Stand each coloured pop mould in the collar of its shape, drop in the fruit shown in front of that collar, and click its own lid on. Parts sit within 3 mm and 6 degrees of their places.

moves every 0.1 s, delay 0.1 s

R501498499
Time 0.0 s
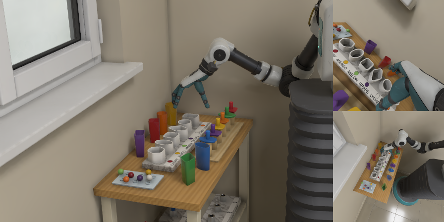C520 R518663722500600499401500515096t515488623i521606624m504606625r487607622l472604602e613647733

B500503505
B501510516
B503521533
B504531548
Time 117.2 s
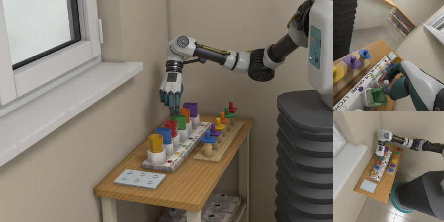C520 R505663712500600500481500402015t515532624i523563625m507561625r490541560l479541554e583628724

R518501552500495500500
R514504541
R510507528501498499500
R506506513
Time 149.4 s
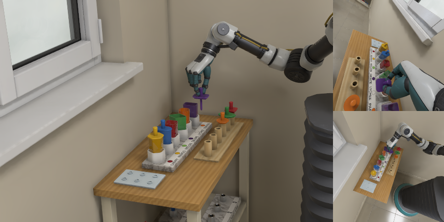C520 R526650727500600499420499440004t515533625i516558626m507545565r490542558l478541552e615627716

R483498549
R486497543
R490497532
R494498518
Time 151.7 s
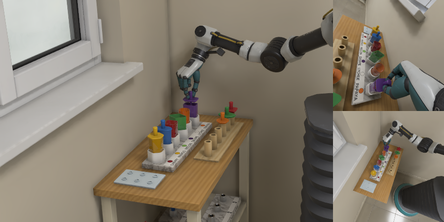C520 R518663749500600499418499443004t515533625i516558626m507545565r490542558l478541552e594616712

R502509499
R502509499
R502510498
R502513498
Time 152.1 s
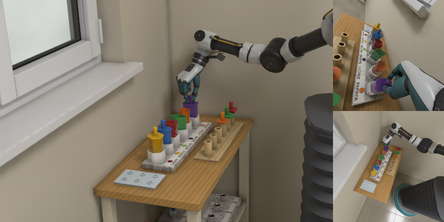C520 R517666749499600499418499443003t515533624i516558626m507545565r490542558l478541552e594616712

R502514499
R502515499500500499500
R502516499
R502515499
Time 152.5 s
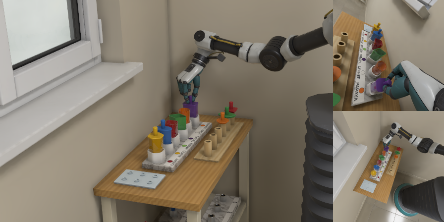C520 R517667749498600500418499443003t515533624i516558626m507545565r490542558l478541552e592615711

R502509498
R502501498
R502494499
R502487499
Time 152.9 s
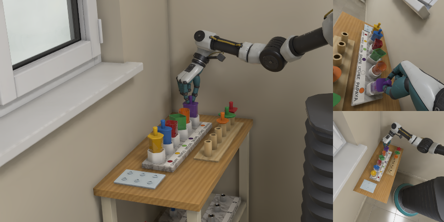C520 R517667749499600500418499442003t515533624i516558626m507545565r490542558l478541552e593616711

R502481498
R502479497
R503485497
R502493497
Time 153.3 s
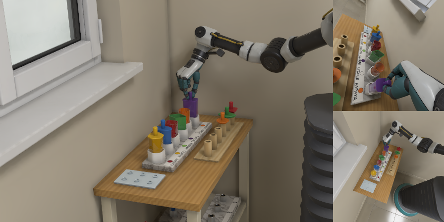C520 R517662750500600500418499443004t515533625i516558626m507545565r490542558l478541552e595616713

hold
hold
hold
R501505499
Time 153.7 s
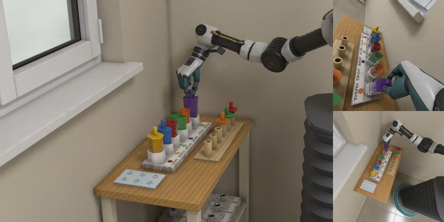C520 R518660749500600500418499443004t515533625i516558626m507545565r490542558l478541552e595616713

R502512498
R502515498
R501511498
R501505499
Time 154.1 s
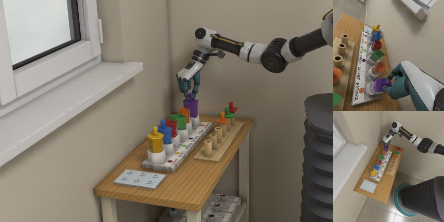C520 R518665749500600499418499443004t515533625i516558626m507545565r490542558l478541552e594616712

hold
R502499498
R502499498
hold
Rt501504499i501496499
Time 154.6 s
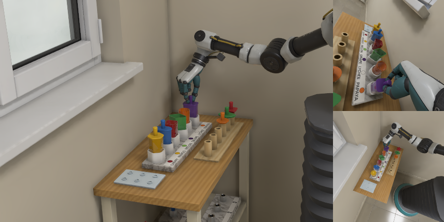C520 R518666749500600500418499442004t515533625i516558626m507545565r490542558l478541552e594616712

Rt501500500i500499500
R502497499t500498500i500502500
R502496499t500496500i499504500
R502491498t500490500i499512499m500500502r500500502l500500502
R502482498m500499505r500499504l500500503
R504479496500504500500t501496500i500507500m500500504l500500503
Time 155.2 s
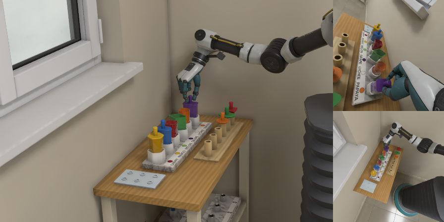C520 R518665749500600499418500443014t515526625i515565626m507545566r490541559l478541553e594617712

R509484493500511500500i500501500m500499507l501498505
R514492489500516500500t500502500r500500502l501498503
R517497487500518500500r500500502l501499503
R517500486500519500500r500500502
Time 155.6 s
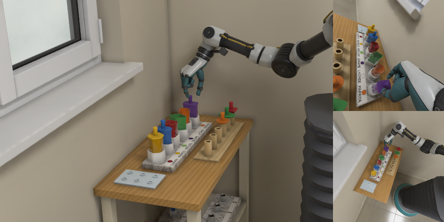C520 R521660747500600500410500456017t515524625i515569626m507543573r490541563l479539558e604622715

R517502485500520500500m500500501r500500502l500500502
R516501485500520500500r500500502
R516501485500520500500r500500502
R516502486500520500500
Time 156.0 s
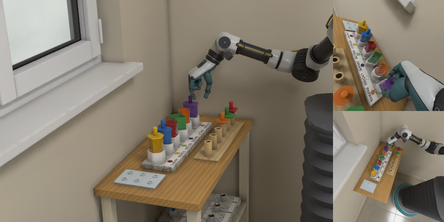C520 R528661741500600500402500481017t515525625i515569626m507543574r490540565l479539560e622628717

R516503486500520500500
R516502486500519500500
R516502486499519500500
R516503486499520500500
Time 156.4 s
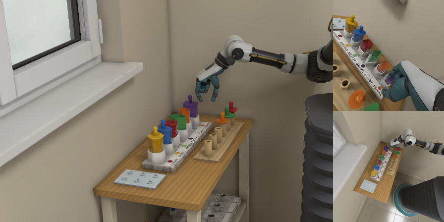C520 R534662736500600501400500508017t515525625i515569625m507543574r490540566l479539560e634630718

R516503486500520500500
R516502485500520500500
R516502486500520500500
R515502486500520500500
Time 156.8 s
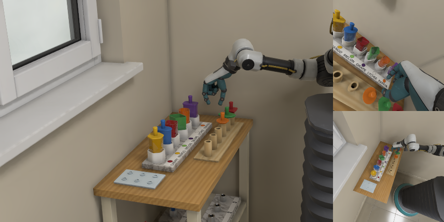C520 R540664731499600500407499536017t515525625i515569625m507543574r490540566l479539560e641633716

R515502487500519500500
R513502488500516499500
R510501491500512499500
R506500494500508499500
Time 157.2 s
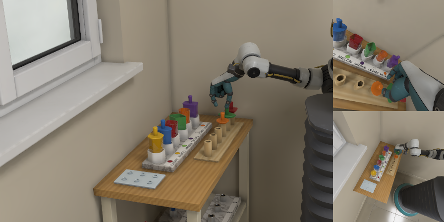C520 R546665726499600500418499557017t515525625i515569625m507543574r490540566l479539560e644640708

hold
R500499498500501500500
R499499499
hold
R500501499
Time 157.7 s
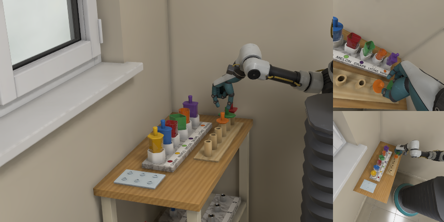C520 R547665725500600500421500561017t515525625i515569625m507543574r490540566l479539560e643642705

R499510498
R498520498
R498525498
R499523499
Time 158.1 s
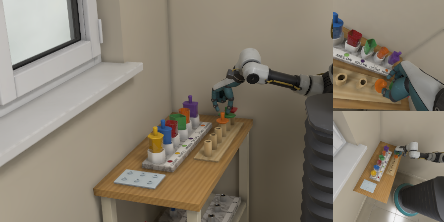C520 R547671725500600500421500561017t515525625i515569625m507543574r490540566l479539560e643644702

R500514499
hold
R500499499500499500500
hold
